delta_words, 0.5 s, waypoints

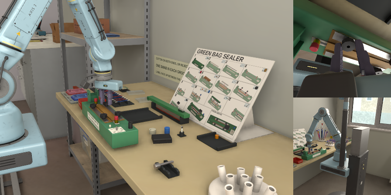R -169 337 1109, 0 100 0, 90 0 -43, 23. Base. Camera 417, 0 28 96, 100 0 0

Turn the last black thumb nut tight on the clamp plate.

R right 10 down 1 away 8 cw 65 close 23 B500500500
